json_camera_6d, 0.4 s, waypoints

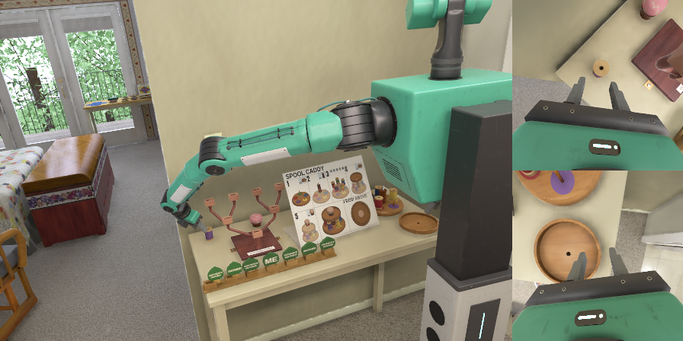R 735 161 1536, -11 77 63, 81 -29 50, 44. L -234 237 1516, 39 60 69, 79 16 -59, 47. Base. Camera 849, -9 -92 -38
{"right": {"position": [0.735, 0.161, 1.536], "rotation": [-0.572, -0.568, 0.592, 0.812, -0.293, 0.504], "gripper": 0.044}, "left": {"position": [-0.234, 0.237, 1.516], "rotation": [0.470, -0.779, 0.414, 0.792, 0.165, -0.588], "gripper": 0.047}, "base": [0.000, 0.000, 0.000]}

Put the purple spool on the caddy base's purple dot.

{"right": {"position": [0.735, 0.161, 1.536], "rotation": [-0.572, -0.568, 0.592, 0.812, -0.293, 0.504], "gripper": 0.044}, "left": {"position": [-0.217, 0.244, 1.532], "rotation": [0.470, -0.778, 0.417, 0.794, 0.167, -0.584], "gripper": 0.047}, "base": [0.000, 0.000, 0.000]}
